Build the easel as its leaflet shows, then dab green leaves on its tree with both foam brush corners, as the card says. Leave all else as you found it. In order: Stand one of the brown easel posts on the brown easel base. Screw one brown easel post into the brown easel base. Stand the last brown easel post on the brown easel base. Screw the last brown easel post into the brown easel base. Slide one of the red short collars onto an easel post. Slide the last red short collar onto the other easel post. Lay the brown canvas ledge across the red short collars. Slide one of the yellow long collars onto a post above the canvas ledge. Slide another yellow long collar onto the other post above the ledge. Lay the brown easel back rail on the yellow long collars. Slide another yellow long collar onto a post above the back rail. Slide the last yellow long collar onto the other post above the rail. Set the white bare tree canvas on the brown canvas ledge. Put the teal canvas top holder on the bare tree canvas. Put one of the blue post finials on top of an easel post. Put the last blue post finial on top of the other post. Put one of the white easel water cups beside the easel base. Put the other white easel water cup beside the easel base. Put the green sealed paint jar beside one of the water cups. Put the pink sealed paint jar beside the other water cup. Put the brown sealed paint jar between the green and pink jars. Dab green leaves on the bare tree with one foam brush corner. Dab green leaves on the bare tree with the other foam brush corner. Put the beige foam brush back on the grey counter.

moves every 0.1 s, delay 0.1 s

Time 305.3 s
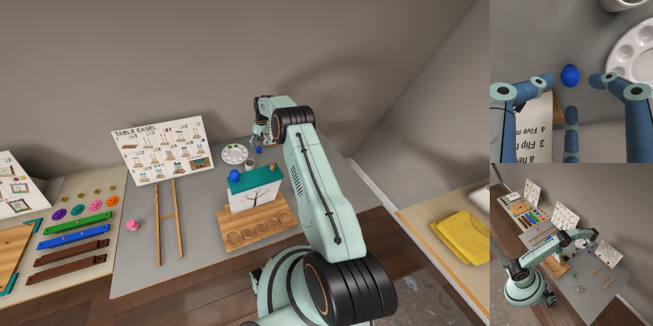C553 R522674421500600499410500544049t500468647i528516647m472516647e535578343 E483553

hold
hold
hold
R500507499
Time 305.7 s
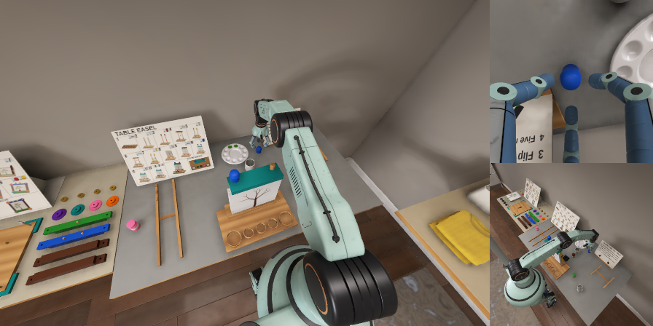C553 R522678423500600500411500546049t500468647i528516647m472516647e535581344 E483553

R500515498
R500521499
R500523500
R500521500
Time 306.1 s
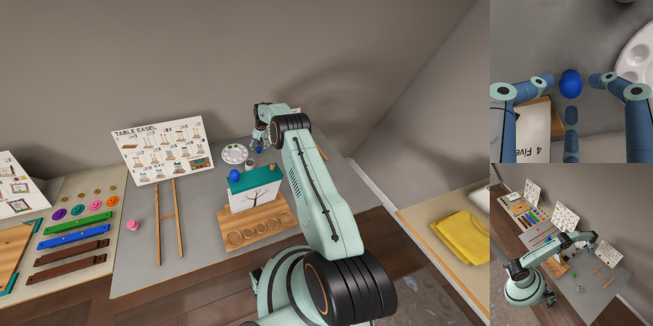C553 R522683422500600500411500546049t500468647i528516647m472516647e535585344 E483553

R500515500
R500508500
hold
hold
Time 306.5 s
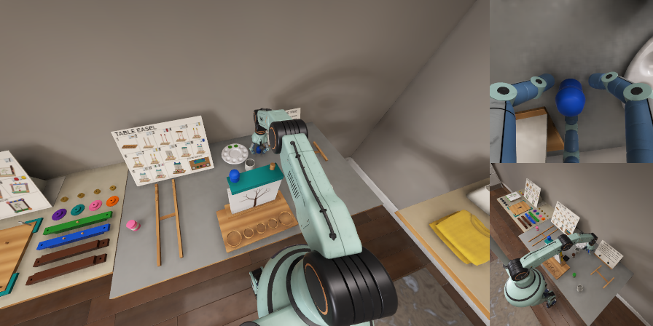C553 R522690422500600500411500546049t500468647i528516647m472516647e535590345 E483553

Rt500505500i495497500m504497500
hold
Rt500505500m505497500
Rt500505500i495497500m505498500
Rt500505500i495497500m505498500
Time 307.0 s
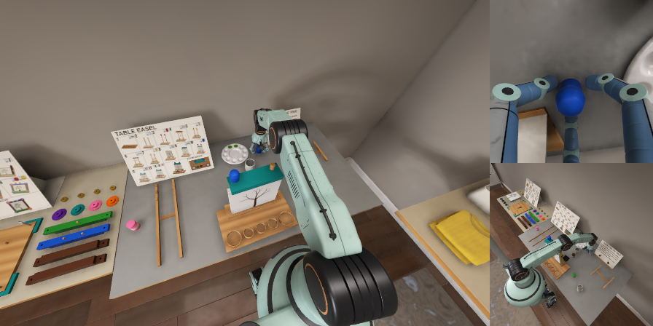C553 R522690422500600500411500546039t500473647i524514647m475514647e535590345 E483553

Rt500505500i495497500m505498500
Rt500505500i495497500m505497500
Rt500505500i495497500m505497500
Rt500503499i497498498m503498498
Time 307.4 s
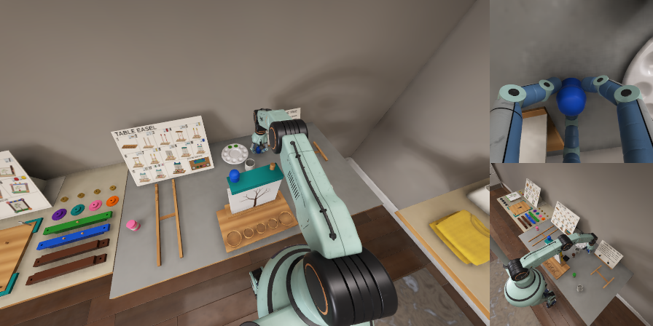C553 R522690422500600500411500546029t500478647i519511647m480512647e535590345 E483553

R500501500t500506497i492496496m507495496
Rt500509496i489493494m511493494
Rt500509496m512493494
R500499500
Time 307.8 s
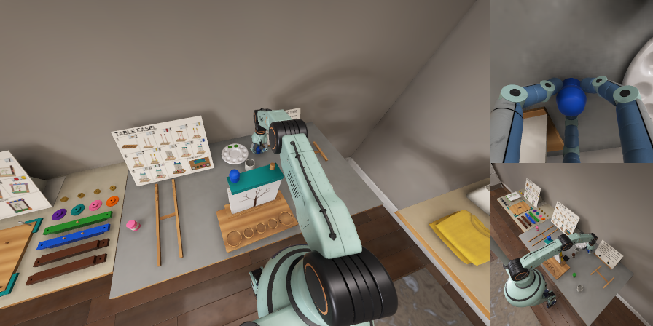C553 R522690422500600500411500546026t500479647i518510646m481511647e535590345 E483553

R500492500m511494495
R500485500
R500482500
R500485500
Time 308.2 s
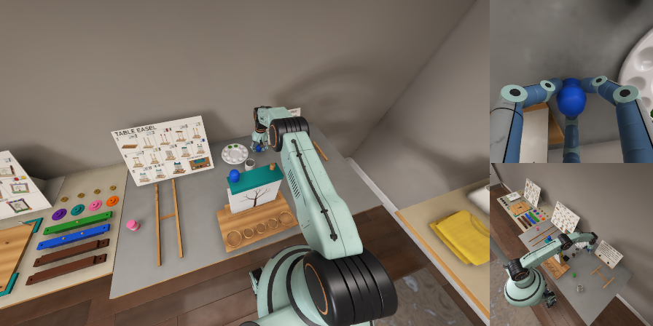C553 R522686422500600500411500546026t500479647i518510646m481511646e535587345 E483553

R500491500
hold
hold
R500491496
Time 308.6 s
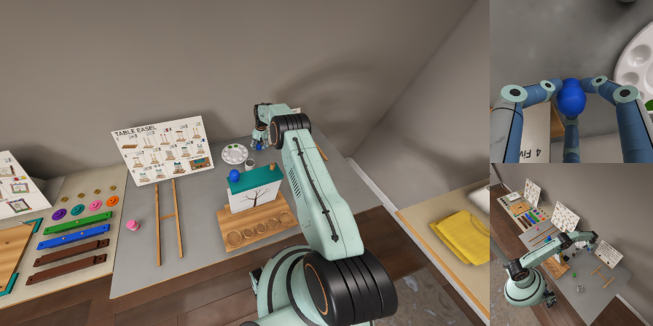C553 R522683422500600500411500546026t500479647i518510646m481511646e535584344 E483553

R500480490
R500468482
R499460474
R499452467
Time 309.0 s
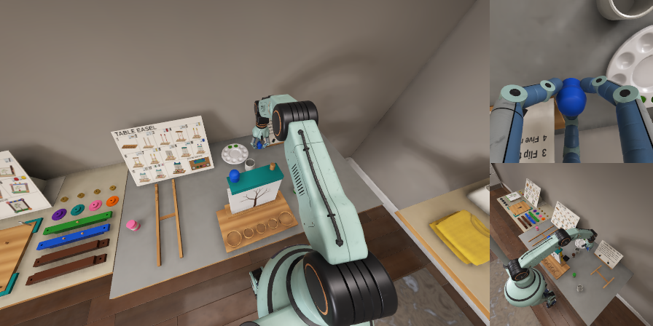C553 R522675417500600500411500546026t500479647i518510646m481511646e535572341 E483553

R499448462
R499448460
R500449459
R500450457499499499500
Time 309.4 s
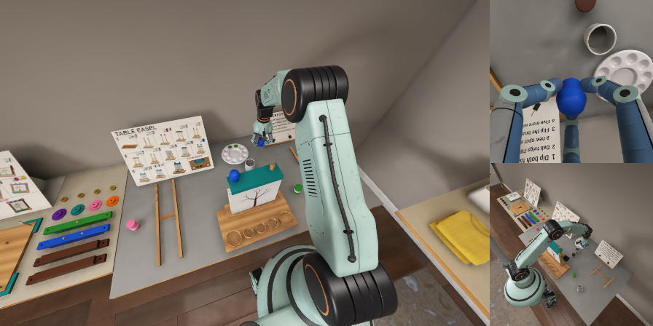C553 R522650400500600501411499546026t500479647i518510646m481511646e536546328 E483553

R501452455499497499500
R501455452498497499500
R501459449498498498500
R502463447
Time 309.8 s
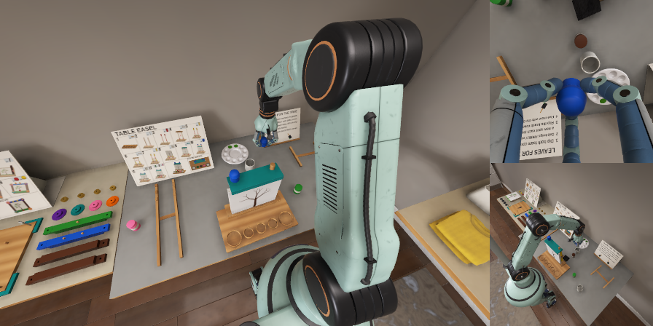C553 R523630379501600501410500543026t500479647i518510646m481511646e538525309 E483553

R503465444499499499500
R503466443
R503468443
R503473448
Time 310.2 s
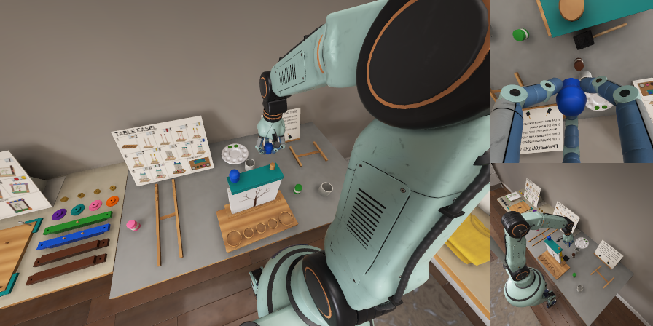C553 R524617358502600502409501542026t500479647i518510646m481511646e542511284 E483553

R502478455
R502485467
R501493478
R500498490
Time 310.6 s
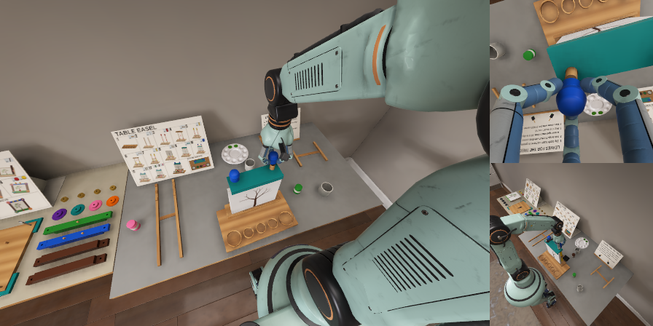C553 R525607337502600501409502542026t500479647i518510646m481511646e547506264 E483553

R500499497
hold
R500500501499500500500
hold
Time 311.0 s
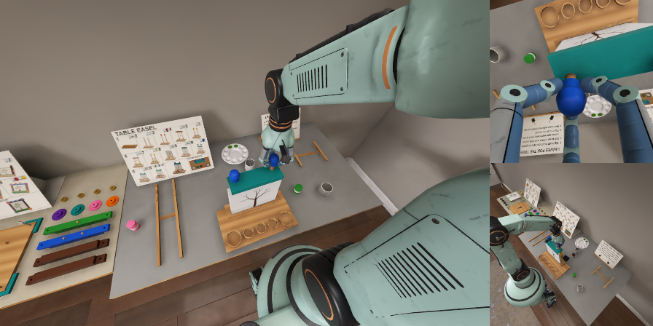C553 R525607335502600500409502542026t500479647i518510646m481511646e548506261 E483553

hold
R501502500500500501500
R502504500500500502500
R501505501
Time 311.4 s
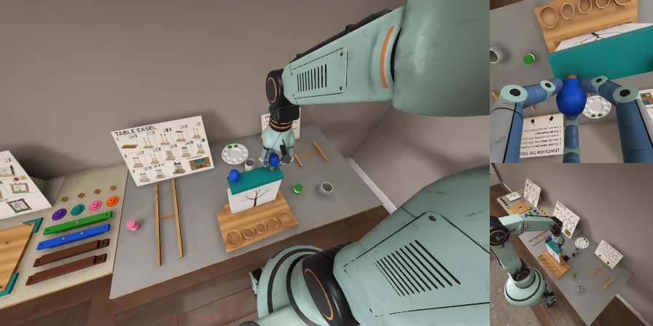C553 R526607335501600500409501542026t500479647i518510646m481511646e548506262 E483553

R500506501
R500506500
R500505500
R500505500
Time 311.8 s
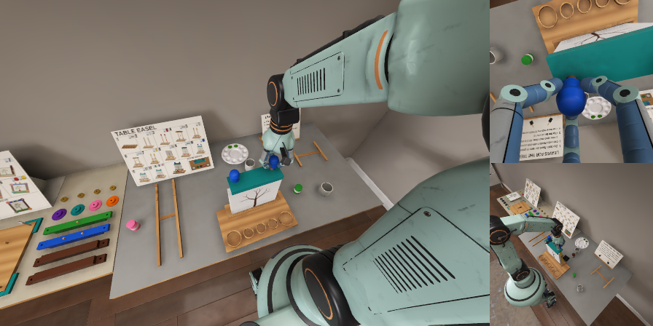C553 R526610335501600500409501542026t500479647i518510646m481511646e548506263 E483553

R500506500
R500506500
R500505500
R500505500
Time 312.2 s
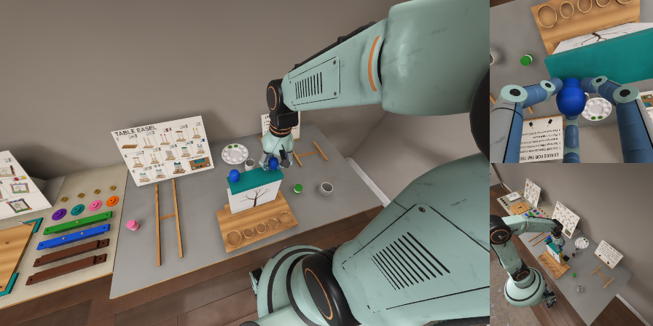C553 R526612335501600500409501542026t500479647i518510646m481511646e547506264 E483553

R500504500
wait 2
Rt500504498i494497498m505497498
Rt500499500i499500500m501500500
R500500500t500498500i502501500m498501500
Rt500496500i504502500m497502500
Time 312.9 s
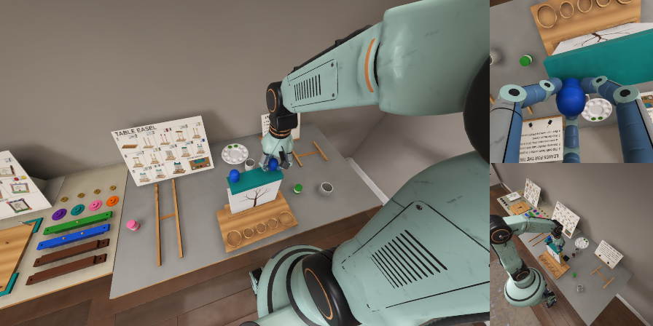C553 R526613335501600500409501542028t500478647i519511647m480512647e547506265 E483553

Rt500494500i506503500m495503500
Ri505503500m495503500
Rm497501500
Rm499500500
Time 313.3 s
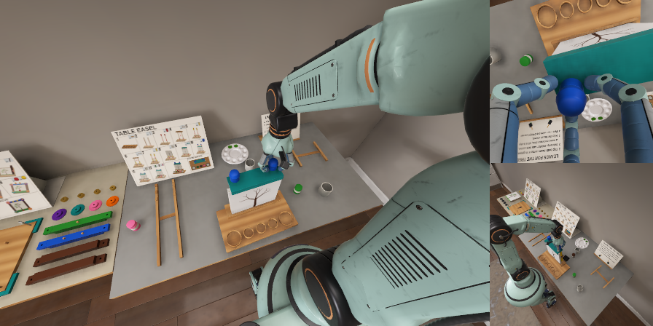C553 R526614335501600500409501542040t500472647i524514647m475514647e547506265 E483553

hold
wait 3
R500490500t500488500i510506500m490506500
R500480500t500484500i514508500m487508500
R500474500i512507500m488507500
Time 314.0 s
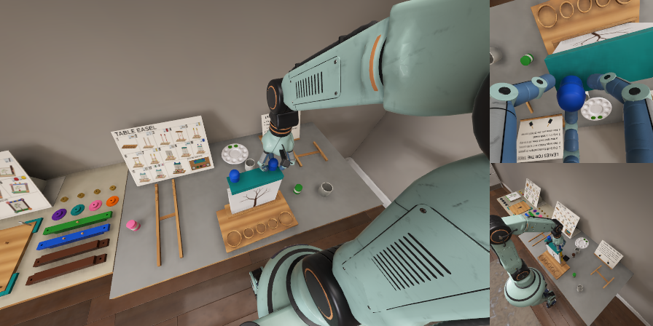C553 R526610335501600500409501542052t500465647i529517647m471517647e547506264 E483553

R500473501500499500500
R498480507500497500500
R496491515500494499500
R492502528500490497500
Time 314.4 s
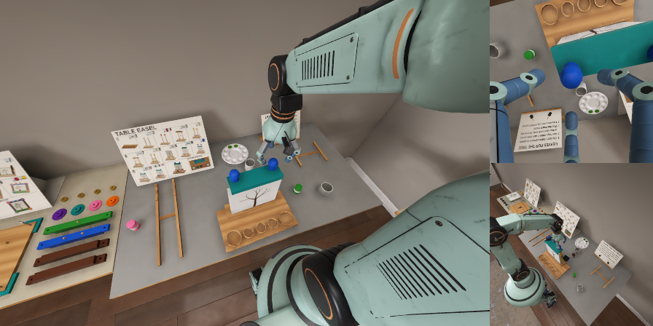C553 R525601338501600500408501539072t500456647i538522647m462522647e548505260 E483553

R489511539500486496500
R486522546501481496500
R485532548502477495500
R485542544503475495500
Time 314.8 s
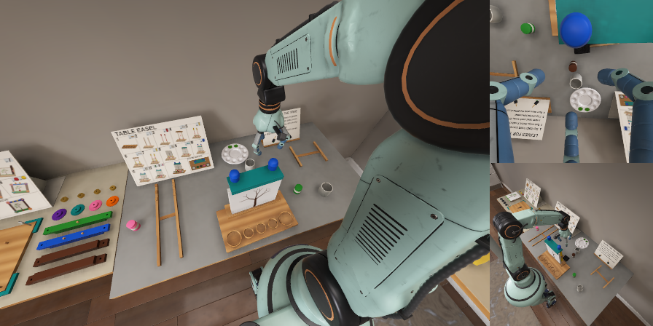C553 R520607355507600502401506515072t500456647i538522647m462522647e543508276 E483553

R486548537504475495500
R488553533505476495500
R488555530505478497500
R488556529504486499500
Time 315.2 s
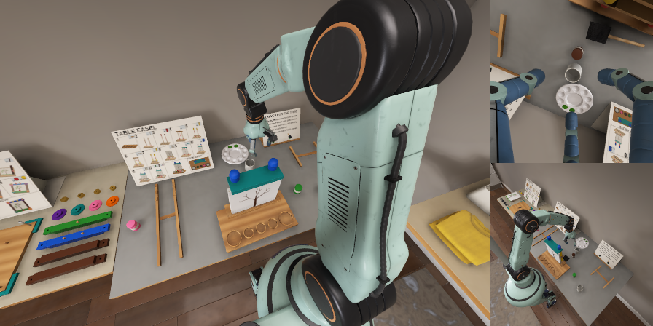C553 R514629372513599510403515480072t500456647i538522647m462522647e534518296 E483553

R489555529503494500500
R490557528
R491556524
R493552518
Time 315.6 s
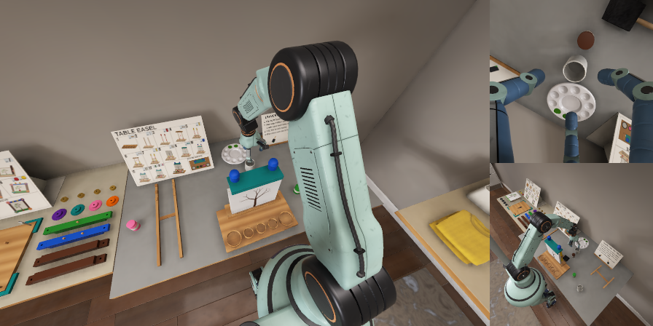C553 R509654384513598513406516471072t500456647i538522647m462522647e527532314 E483553

R495547512
R498534505
R499523501501499500500
R500511500
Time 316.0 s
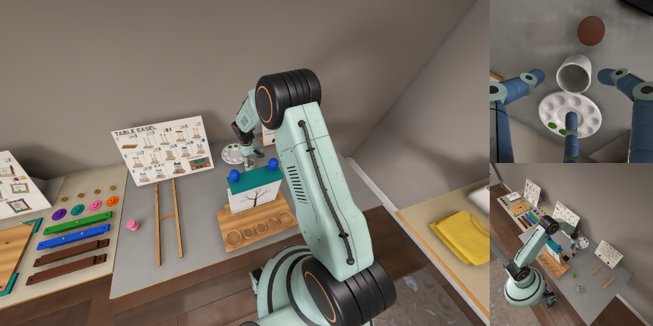C553 R508671389513598513406516471072t500456647i538522647m462522647e522546325 E483553

hold
hold
hold
R501506502500501500500
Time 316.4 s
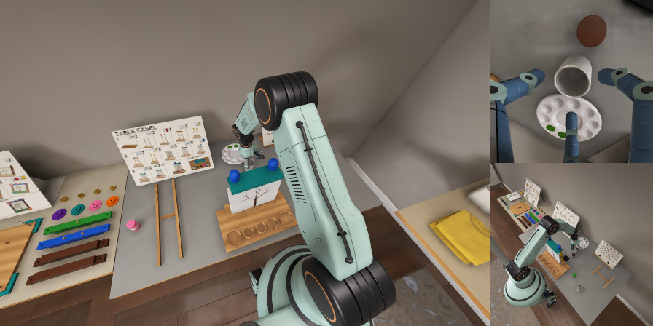C553 R507673389513598514406516470072t500456647i538522647m462522647e522548326 E483553

R503512503
R502518502
R501521500
R500519499
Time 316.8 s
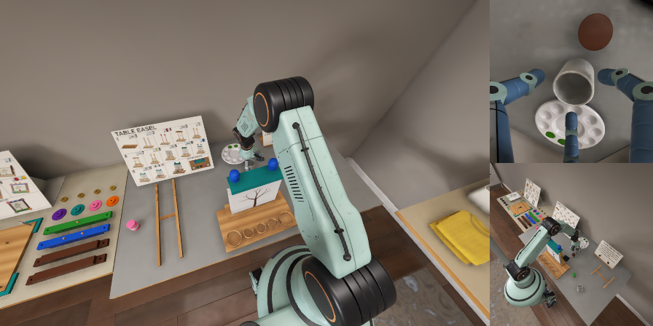C553 R508679389513598514406516471072t500456647i538522647m462522647e521551328 E483553

R500513500
R500507500
hold
hold
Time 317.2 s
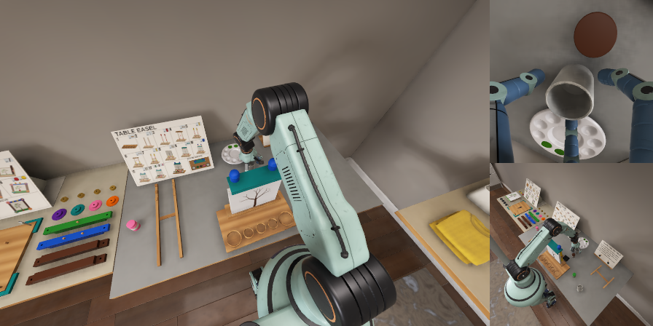C553 R508684389513598514406516471072t500456647i538522647m462522647e521555330 E483553

Rt500505500i496497500m504497500
hold
Rt500505500i495497500m504497500
Rt500505500i495498500m505498500
Rt500505500i495498500m505498500
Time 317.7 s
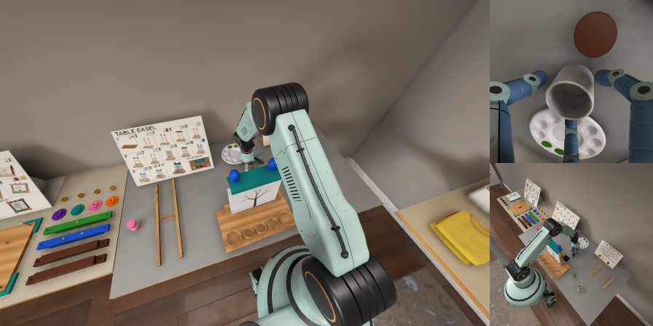C553 R508684389513598514406516471064t500460647i535520647m465520647e521555330 E483553

Rt500505500i495497500m505498500
Rt500505500i495497500m505497500
Rt500505500i495497500m504497500
Rt500502499i497498499m503498499
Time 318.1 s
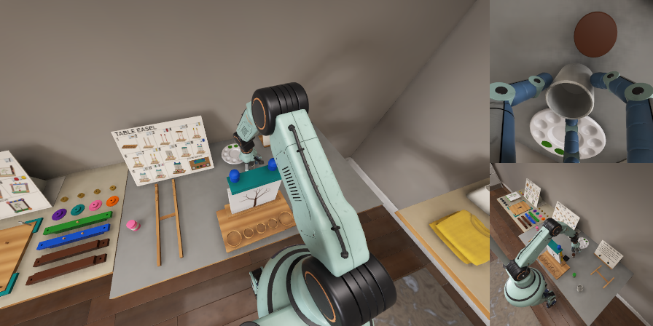C553 R508684389513598514406516471053t500466647i529517647m470518647e521555330 E483553

Rt500505498i493496497m507496497
Rt500509497i489493496m511493496
Ri488493496m512493496
R500499500i489494496
R500492500
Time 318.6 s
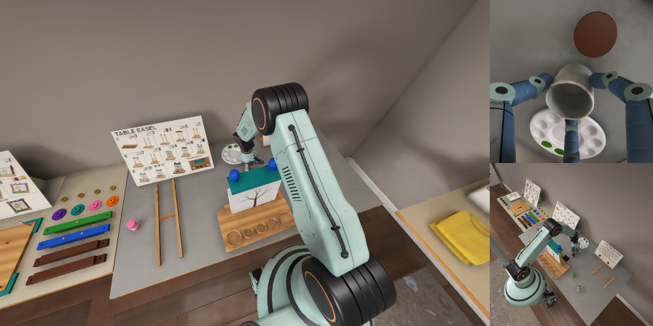C553 R508684389513598514406516471051t500467646i529516647m471517646e521555330 E483553

R500485500
R500483500
R500485500
R500491500
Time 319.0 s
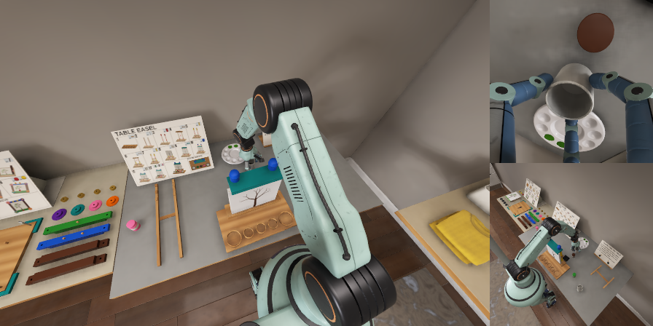C553 R508679389513598514406516471051t500467646i529516646m471517646e521552328 E483553

hold
hold
R499490499
R498479498
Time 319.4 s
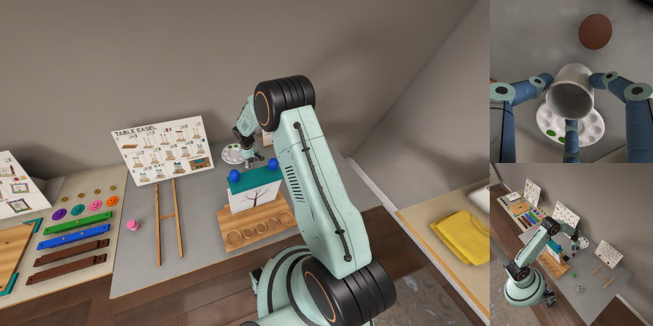C553 R508677389513598514406516471051t500467646i528516646m471517646e522550327 E483553

R492467493500502500500
R484461486500504500500
R472462476500506500500
R463467467500509500500
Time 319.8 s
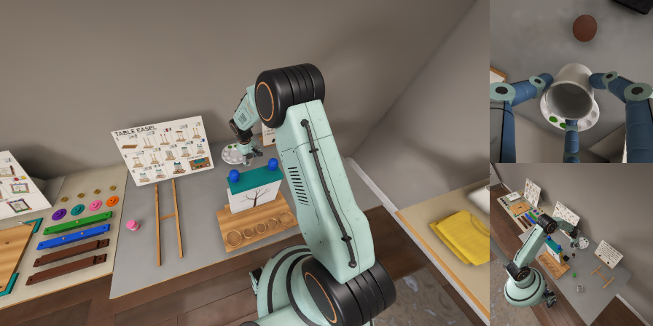C553 R504664386513598514405516474051t500467646i528516646m471517646e522541321 E483553

R458473461500511499500
R456478459499512499500
R456480457499513500500
R459481456499514500500
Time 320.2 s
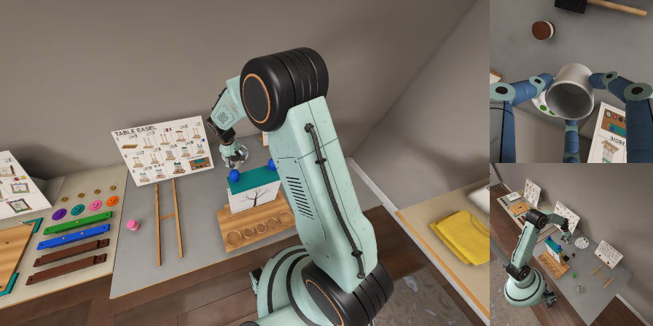C553 R487651370515598512402517489051t500467646i528516646m471517646e515533309 E483553

R462482452499515500500
R466484448499515500500
R473489444500516500500
R481494440500517500500
